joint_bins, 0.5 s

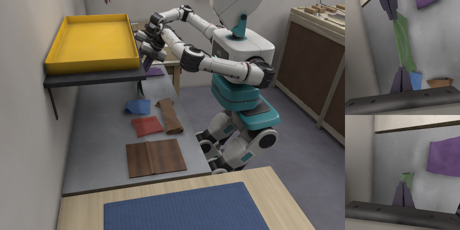R joints 123 63 -110 113 -93 73 -40, 522 -293 132, 47 3 -88, -88 2 -47, 2. L joints 104 -5 -87 78 76 -88 -9, 521 -113 132, 47 -5 -88, -88 1 -47, 2. Torso joints 210. Base. Camera 657 1172 756, -19 -80 -56, -97 22 1

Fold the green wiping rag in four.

124 126 127 122 121 117 126 0 127 128 125 123 120 136 123 1 128 128 128 128
